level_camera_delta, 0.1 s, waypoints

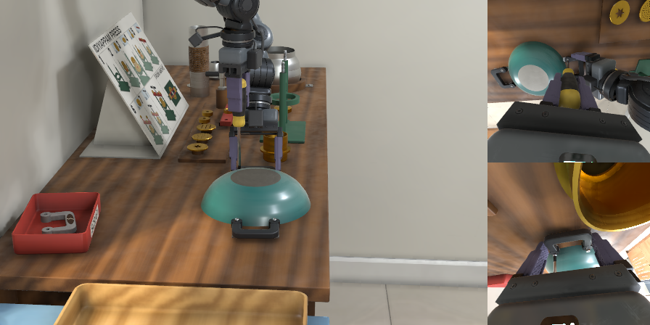R 22 620 1649, -1 87 -50, 100 0 -2, 85. L -14 471 1623, 0 100 0, 35 0 94, 30. Base. Camera 643, 0 35 94, 100 1 0

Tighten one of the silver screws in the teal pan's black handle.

R500501500500500500490 L500502499500577501470 B500500500
